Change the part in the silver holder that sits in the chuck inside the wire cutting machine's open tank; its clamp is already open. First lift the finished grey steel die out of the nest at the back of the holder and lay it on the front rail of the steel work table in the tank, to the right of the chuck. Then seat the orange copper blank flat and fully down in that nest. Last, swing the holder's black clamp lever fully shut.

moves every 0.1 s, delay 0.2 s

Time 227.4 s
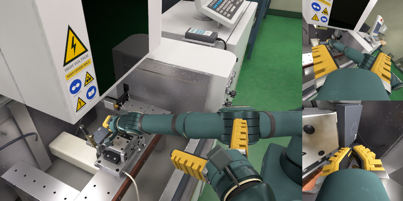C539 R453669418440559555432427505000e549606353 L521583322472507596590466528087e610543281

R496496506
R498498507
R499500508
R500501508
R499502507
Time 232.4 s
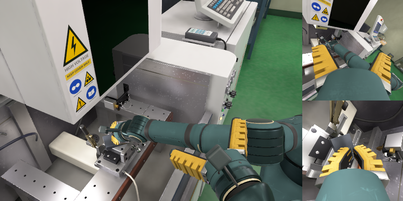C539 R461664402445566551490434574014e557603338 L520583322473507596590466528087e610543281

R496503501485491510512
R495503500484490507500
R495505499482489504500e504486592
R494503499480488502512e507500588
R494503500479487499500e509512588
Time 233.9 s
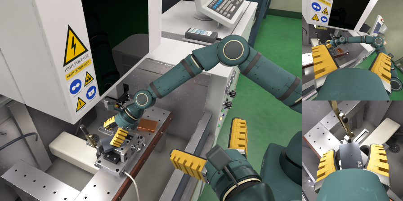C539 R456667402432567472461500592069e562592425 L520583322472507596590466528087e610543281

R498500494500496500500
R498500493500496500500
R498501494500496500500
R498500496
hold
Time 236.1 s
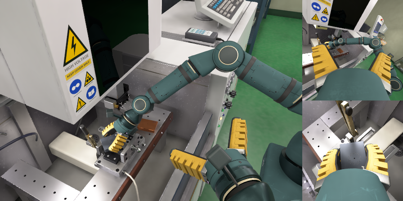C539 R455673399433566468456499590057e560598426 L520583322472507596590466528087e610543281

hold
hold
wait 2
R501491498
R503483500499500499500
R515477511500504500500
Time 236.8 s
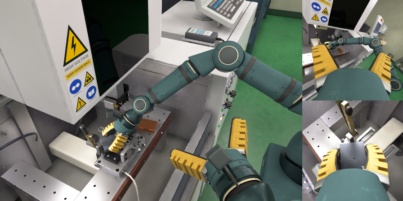C539 R455673399433567468456499590057e560598426 L520583322472507596590466528087e610543281

R530478522500508500500
R539482529500511500500
R540490529500511500500
R539496532500513500500
R537500537500515500500
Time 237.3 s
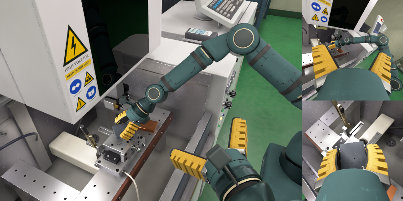C539 R468664408430567476468500595057e570585429 L520583322473507596590466528087e610543281

R531506541500517500500
R524512543500518500500
R521516545500519499500e507498503
R521517545500520499500
R521517543501520500500
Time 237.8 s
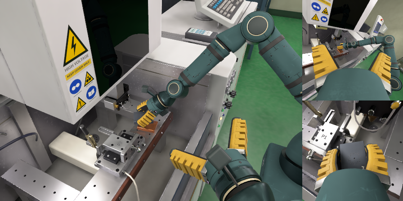C539 R485667430425567498498500600057e583578437 L520583322472507596590466528087e610543281

R521517545501520500500
R521519545500519500500
R520520542500518500500
R516521533500515500500e495512506
R511522522500510500500
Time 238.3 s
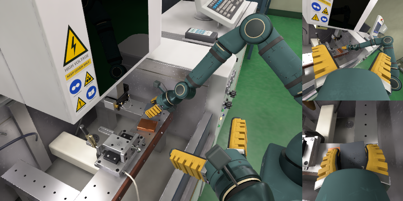C539 R496678455430567525534500594057e585580440 L520583322472507596590466528087e610544281

R505519511500505499500
R502513503
R501506499
hold
hold
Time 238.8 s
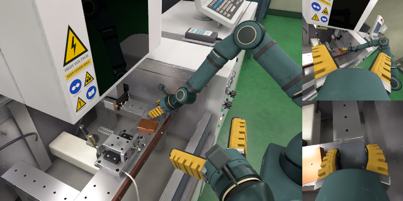C539 R500688463434567534546500589057e582587444 L520583322472507596590466528087e610543281

hold
R500501500501500500514
R500501500501500500506
hold
hold
hold
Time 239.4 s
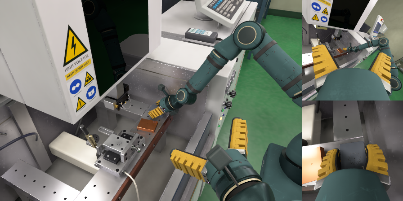C539 R500688463434566534546500589060e583588445 L520583322472507596590466528087e610543281

hold
R500496500
R500489500
R498481495500499500500
R494475487500496500500
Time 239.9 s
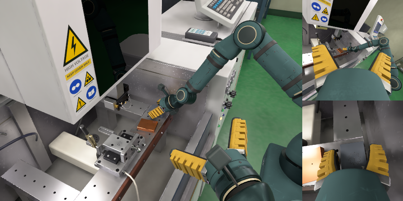C539 R500687463434567535546500589067e583587444 L520583322472507596590466528087e610543281

R488476476500492500500
R481483464500489500500
R480496460500488500503
R482509463500489500500e485508494
R485514470499491500500
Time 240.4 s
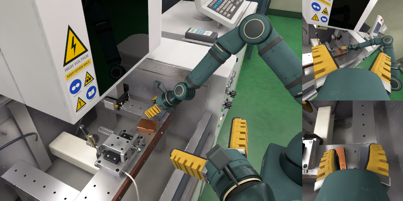C539 R494676450430567526534500594067e583580439 L520583322472507596590466528087e610543281

R490512480500494500500
R495507489500496500500
R498502496
hold
hold
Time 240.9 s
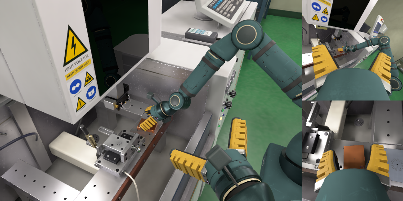C539 R488682438427567516522500598071e577584437 L520583322472507596590466528087e610543281

R500507500
R500514500
R500515501
R500513501
R500508500
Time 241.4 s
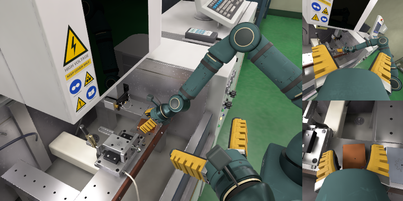C539 R488686438427567516522500598071e576587438 L520583322472507596590466528087e610543281

hold
hold
R500500500500500500460
R500500500500500500460
R500500500500500500460
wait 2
R500500500500500500460
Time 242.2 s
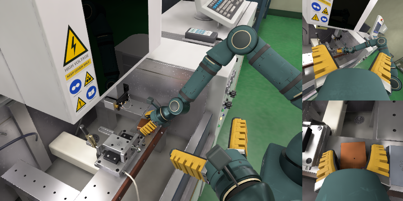C539 R488689438427567516522500598071e575590439 L520583322472507596590466528087e610543281

R499501499500500500490
R500501499500500500490
R500501500500500500490
hold
hold
hold
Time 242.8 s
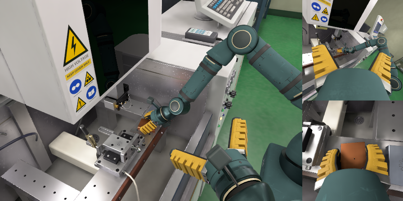C539 R488688439427566517522500598057e575590439 L520583322472507596590466528087e610543281

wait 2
R500491500
R499479499
R498462499500499500500
R499451495500497499500
R495454481499490495500
R487464466499481492500
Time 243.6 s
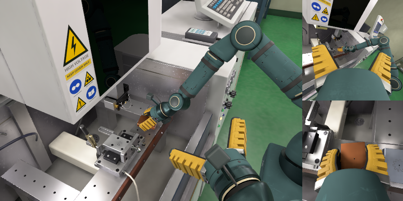C539 R488680438427567516521500598057e578583437 L520583322472507596590466528087e610543281

R481475456500476494500
R478484454500475497500
R471492459500477501500
R463499465499481504500
R458504470498485505500
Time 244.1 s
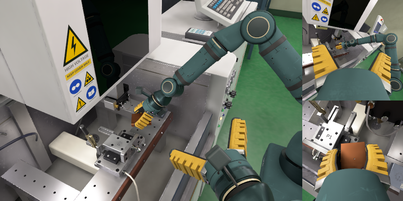C539 R480664420433574491487500599057e577573425 L520583322472507596590466528087e610543281

R457507475498489505500
R465510482499492504500e475536500
R477513488499495503500e483530502
R488514495499498502500
R497512499
